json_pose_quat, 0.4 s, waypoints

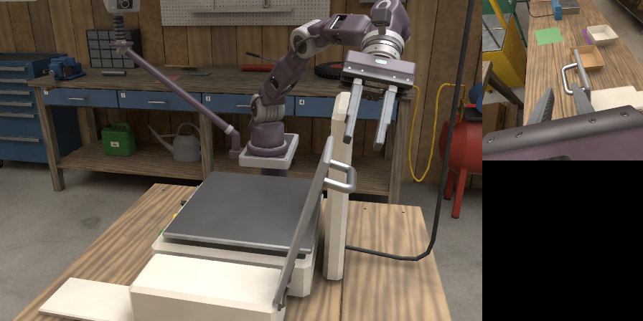R 705 265 356, 75 -12 -65, 0 -98 18, 35. Camera 1368 242 570, -90 -23 -36, -24 97 -2
{"arm": {"position": [0.705, 0.265, 0.356], "rotation": [0.084, 0.908, 0.037, 0.409], "gripper": 0.035}}

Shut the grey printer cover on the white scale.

{"arm": {"position": [0.735, 0.258, 0.330]}}
